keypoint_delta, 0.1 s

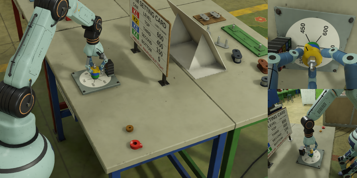R -194 1117 1618, -1 100 0, -100 -1 -2, 41, tips 0 -29 146, 24 15 145, -25 14 146. Base. Camera 1194, 0 61 79, 100 0 0

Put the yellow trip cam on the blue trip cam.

R500500500505501500496501500t500498500i501501500m499501500 B500500500
